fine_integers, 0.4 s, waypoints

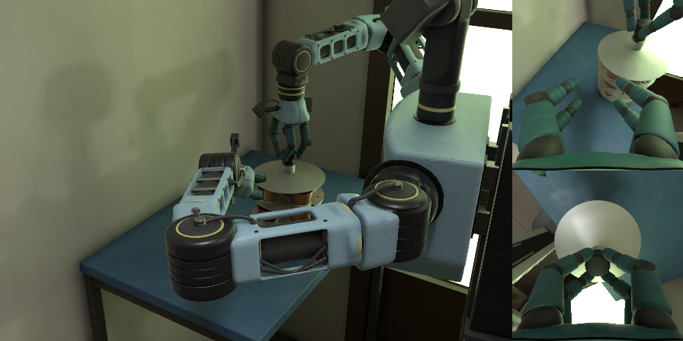R 374 -202 250, 0 0 -100, 75 -66 0, 10, tips 19 -13 130, 19 14 131, -19 12 130, -19 -12 130. L 433 -58 220, 16 -80 -57, -98 -20 0, 49, tips 19 33 131, 19 -33 131, -19 -32 131, -19 33 131. Base. Camera -12 984 825, 33 -83 -45, -93 -37 0
37402,-20231,24975,-28596,-12970,-76,1043,1933,-1299,13001,1857,1364,13059,-1857,1228,13006,-1857,-1215,13024,43258,-5762,22047,18312,-14975,9517,4939,1857,3282,13127,1857,-3277,13106,-1857,-3241,13110,-1857,3292,13094,0,0,0

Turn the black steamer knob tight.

37334,-20196,25026,-31211,3074,-133,0,1878,-522,12715,1857,-152,12424,-1857,-191,12388,-1857,201,12383,43254,-5744,22048,18312,-14978,9523,4896,1857,3267,13125,1857,-3245,13103,-1857,-3207,13107,-1857,3298,13088,0,4,1
